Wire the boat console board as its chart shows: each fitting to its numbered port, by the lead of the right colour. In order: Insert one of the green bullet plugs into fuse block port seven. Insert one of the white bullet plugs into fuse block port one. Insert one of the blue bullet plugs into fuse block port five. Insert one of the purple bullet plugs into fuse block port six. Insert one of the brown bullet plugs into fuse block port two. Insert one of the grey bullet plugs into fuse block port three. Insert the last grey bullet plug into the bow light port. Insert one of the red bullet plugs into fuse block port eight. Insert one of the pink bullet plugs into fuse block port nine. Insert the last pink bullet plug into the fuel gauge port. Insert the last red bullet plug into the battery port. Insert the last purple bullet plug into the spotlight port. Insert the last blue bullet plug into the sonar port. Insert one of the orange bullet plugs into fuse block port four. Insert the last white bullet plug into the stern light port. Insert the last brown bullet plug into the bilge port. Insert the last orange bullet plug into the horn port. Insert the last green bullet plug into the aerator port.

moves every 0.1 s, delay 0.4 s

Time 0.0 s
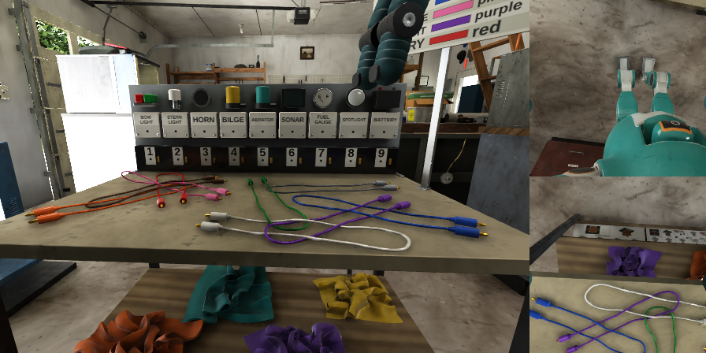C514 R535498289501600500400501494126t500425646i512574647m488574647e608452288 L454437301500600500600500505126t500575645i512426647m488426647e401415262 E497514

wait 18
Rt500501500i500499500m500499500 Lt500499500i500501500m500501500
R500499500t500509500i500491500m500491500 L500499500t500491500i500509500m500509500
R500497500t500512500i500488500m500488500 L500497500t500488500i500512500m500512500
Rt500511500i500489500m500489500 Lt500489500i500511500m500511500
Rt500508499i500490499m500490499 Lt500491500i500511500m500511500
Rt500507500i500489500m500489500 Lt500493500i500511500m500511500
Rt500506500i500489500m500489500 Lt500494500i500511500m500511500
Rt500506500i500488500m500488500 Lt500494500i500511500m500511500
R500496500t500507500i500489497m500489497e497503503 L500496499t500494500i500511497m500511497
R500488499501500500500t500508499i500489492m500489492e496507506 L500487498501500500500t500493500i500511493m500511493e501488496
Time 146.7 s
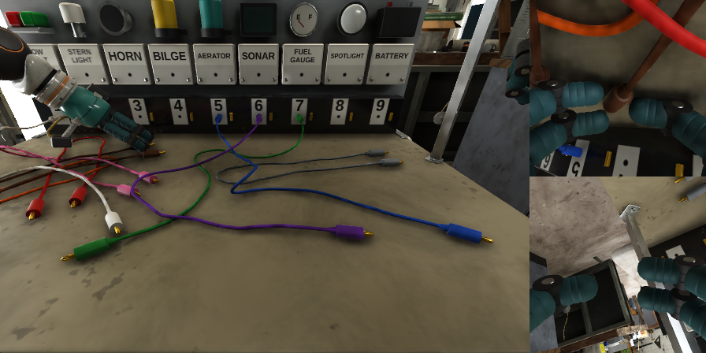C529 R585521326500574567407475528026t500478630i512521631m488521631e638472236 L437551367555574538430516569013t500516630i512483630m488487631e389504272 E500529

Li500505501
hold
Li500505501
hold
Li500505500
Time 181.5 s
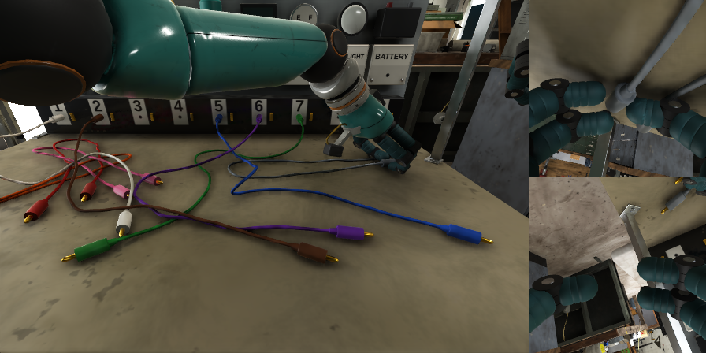C529 R585521326500574567407476528026t500478630i512521631m488521631e639472236 L557551347567574511466517593010t500514630i512484630m488490630e464502289 E500529

Li500505500m500505500
hold
hold
Li500505501
hold
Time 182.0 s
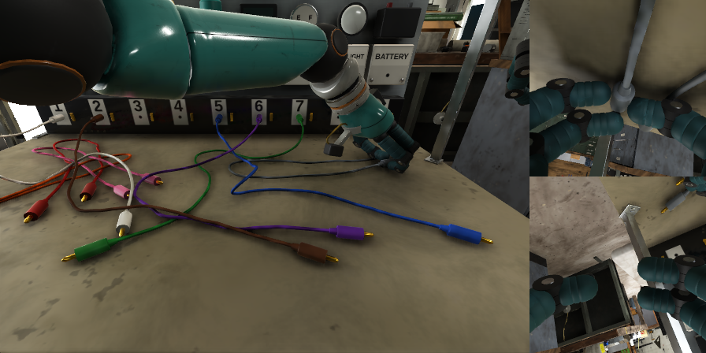C529 R585521326500574567407476528026t500478630i512521631m488521631e639472236 L557551347567574511466517593006t500515630i512487630m488497630e464502289 E500529

Lt500498499i500500501
Lt500491496i500505498m500505498
Lt500485491i500510494m500510493
Lt500482488i500515491m500513490
Li500516492m500510492
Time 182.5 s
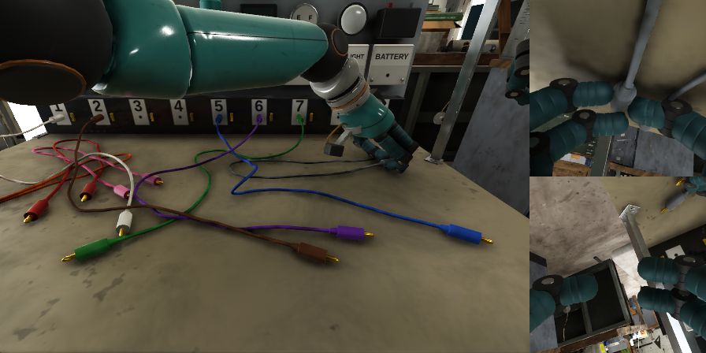C529 R585521326500574567407476528026t500478630i512521631m488521631e639472236 L557551347567574510466517593004t500515630i512489630m488500630e464502289 E500529

hold
hold
Lt500484489
L498504501
hold
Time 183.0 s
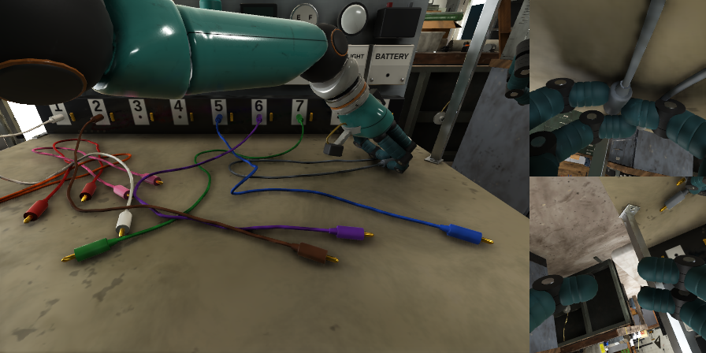C529 R585521326500574567407476528026t500478630i512521631m488521631e638472235 L557551347567574511466517593000t500511628i512487630m488505628e464501289 E500529

hold
hold
L498502500
L498499500
L498492501
L499483501t500486490m500507495
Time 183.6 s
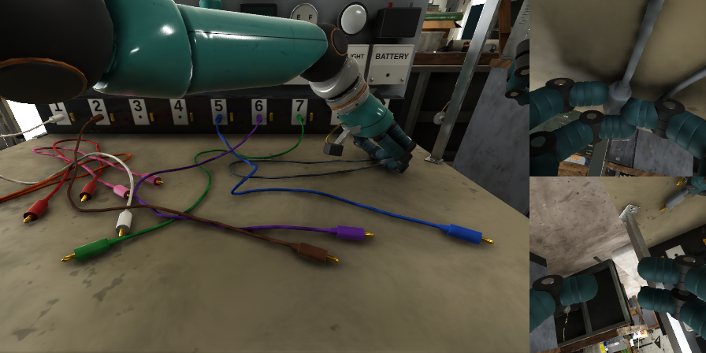C529 R585521326500574567407476528026t500478630i512521631m488521631e639472235 L557551347567574511466517593000t500511629i512487630m488505628e464501289 E500529

L500477500t500489493i500514494m500505497
L500476500t500493495i500511495m500502498
L500481500t500491494i500512494m500503497
Lt500489492i500513493m500505496
Lm500505496
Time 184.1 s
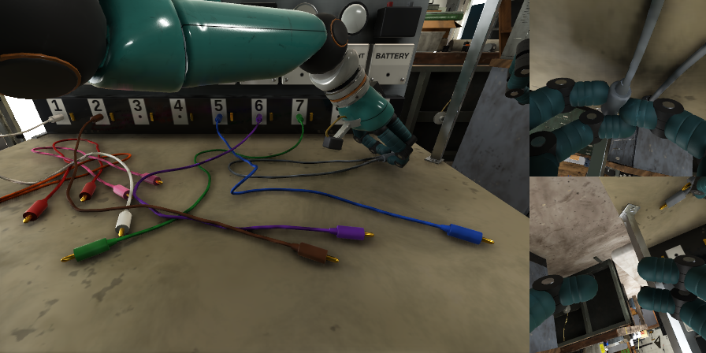C529 R585521326500574567407476528026t500478630i512521631m488521631e638472235 L556547347566574511466517593000t500510628i512487631m488505628e463500290 E500529

hold
L500500500
L500493500500500498500e494497503
L499480500500499496500
L496467500500498494500
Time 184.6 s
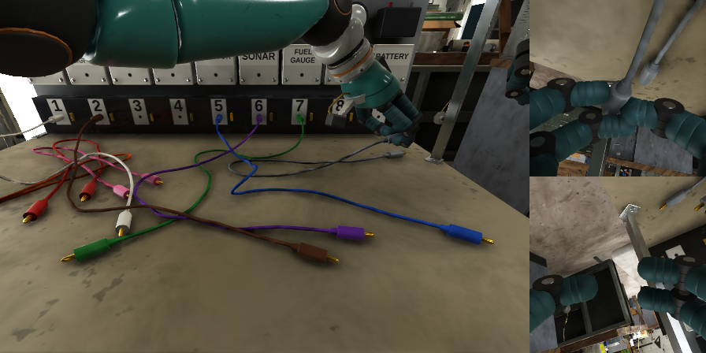C529 R585521326500574567407476528026t500478630i512521631m488521631e638472235 L556540347566574511466517593000t500510629i512487631m488505628e461498292 E500529

L495456499500498491500
L494452498500497488500
L493451498501497485500
L491451499501497483500t500487491i500515492m500506495
L491451499501497482500t500488492
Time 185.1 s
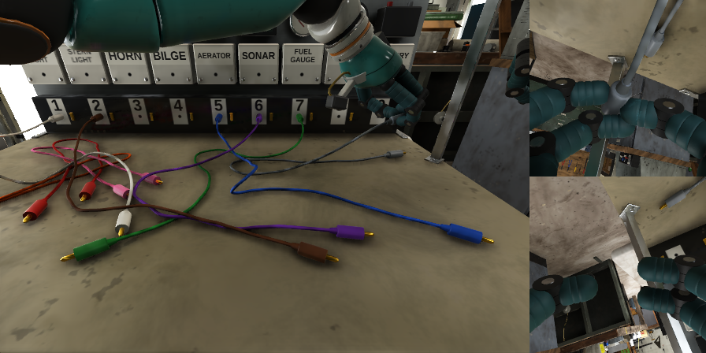C529 R585521326500574567407475527026t500478630i512521631m488521631e638472235 L555529347571569512465519592000t500510629i512487631m488505628e457496294 E500529

L491452498502498482500t500489492i500514493m500505496
L491454498502498482500
L491453498502497482500
L491454498503497483500
L491453499503498483500
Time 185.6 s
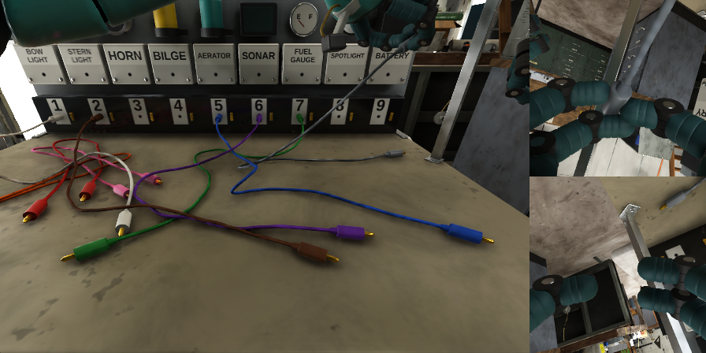C529 R585521326500574567407475527026t500478630i512521631m488521631e639472235 L551501346587546518467527590000t500510629i512487631m488505628e444498295 E500529

L491454498503498482500
L492454498504497482500e496505498
L492454498504497483500e499503499
L491452498504497483500
L492451498504497483500
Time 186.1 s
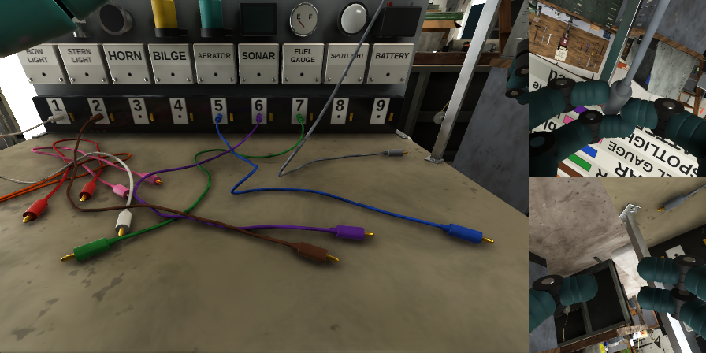C529 R585521326500574567407476528026t500478630i512521631m488521631e639472235 L546475345596515524472533590000t500510629i512488631m488505628e437502293 E500529

L492450499503497486500
L492449498502496490500
L492448498502495493500
L492447497502495494500
L492447497502495495500
